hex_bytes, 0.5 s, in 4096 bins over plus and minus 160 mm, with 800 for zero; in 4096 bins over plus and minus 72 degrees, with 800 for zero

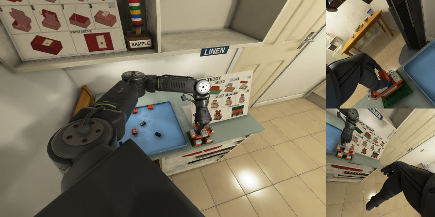R 379 246 -24, 0 100 0, 34 0 94, 81, tips 13 -10 103, 18 89 104, 3 90 105, -11 90 102, -24 88 86. L 176 482 300, -1 100 -1, -22 1 98, 15, tips 11 -20 104, 12 -57 105, 6 -38 53, -8 -36 47, -18 -35 43. Base. Head 43 49. Camera 611, 0 75 66, 100 0 0

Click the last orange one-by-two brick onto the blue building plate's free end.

8027FD7FE8008008000008008008008008008008008008008008008008008008007AD7E28597F87FD809FFE800800800800800800800800800800800800800800800800800800800800
